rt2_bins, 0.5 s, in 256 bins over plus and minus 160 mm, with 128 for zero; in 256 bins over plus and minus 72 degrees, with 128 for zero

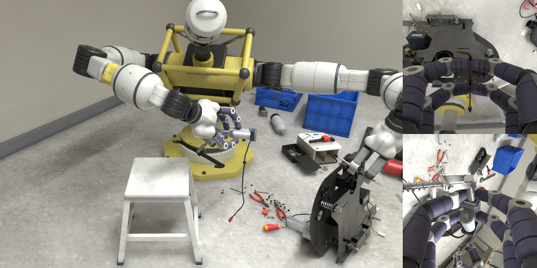R 626 190 529, -61 53 -59, -66 7 74, 12, tips 30 -15 234, 29 22 234, -29 26 234, -29 -33 234. L 738 703 468, -14 -22 -97, 84 -55 0, 0, tips 30 11 209, 29 -10 209, -29 -10 210, -29 12 210. Camera 1892 290 1221, -86 -15 -49, -18 98 2

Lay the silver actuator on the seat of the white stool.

0 153 43 128 124 122 140 255 128 128 128 128 128 128 128 128 128 128 128 128 128 128 128 128 128 128 255 128 128 128 128 128 128 128 128 128 128 128 128
